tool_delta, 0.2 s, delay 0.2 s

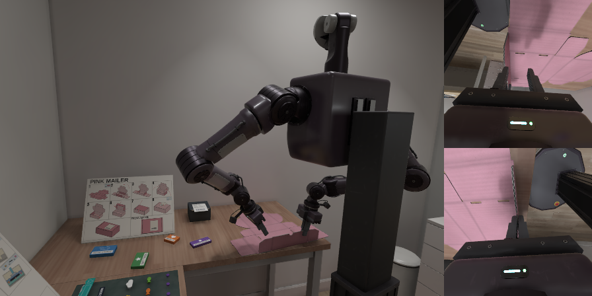R 395 543 993, -18 98 0, 36 6 -93, 2. L 191 508 948, 51 84 20, -36 0 93, 40. Base. Camera 602, 0 15 99, 100 -2 0

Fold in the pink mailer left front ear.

R500501503499500500498 L541490527500477500500 B500500500
